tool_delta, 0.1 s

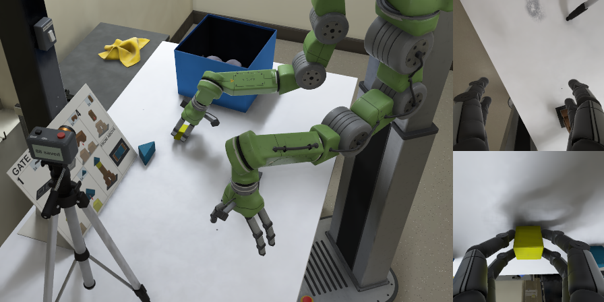R -141 1269 1489, -43 89 16, -34 0 -94, 38, tips 18 -27 146, 18 27 146, -18 27 147, -18 -27 147. L 49 1047 866, 0 100 0, -76 0 64, 126, tips 18 74 147, 18 -74 147, -18 -74 147, -18 74 147. Base. Camera 1297, 1 67 74, 100 -1 0

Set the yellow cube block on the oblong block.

R500500499500500500485t500512496i500483494m500482494r500518494 L500500500 B500500500
